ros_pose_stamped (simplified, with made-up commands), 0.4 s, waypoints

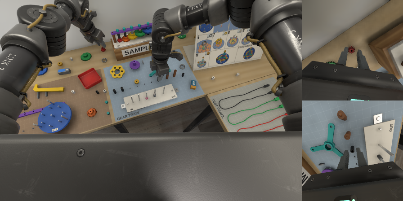R 522 -46 45, 0 0 -100, -95 -30 0, 24. L 746 284 47, 23 -12 -97, -46 -89 0, 28. Base. Camera 110 -1 631, 42 0 -91, -1 -100 0
right_pose: {position: {x: 0.5219, y: -0.0455, z: 0.0448}, orientation: {x: -0.807, y: 0.591, z: 0.000, w: 0.000}}
right_gripper: {position: 0.0238}
left_pose: {position: {x: 0.7457, y: 0.2839, z: 0.0469}, orientation: {x: 0.963, y: -0.237, z: 0.126, w: 0.031}}
left_gripper: {position: 0.0276}
base: {forward: 0.0000, left: 0.0000, turn_left: 0.000}

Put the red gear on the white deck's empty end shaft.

right_pose: {position: {x: 0.5229, y: -0.0458, z: 0.0254}, orientation: {x: -0.807, y: 0.591, z: -0.001, w: 0.001}}
left_pose: {position: {x: 0.7460, y: 0.2840, z: 0.0467}, orientation: {x: 0.963, y: -0.237, z: 0.126, w: 0.031}}
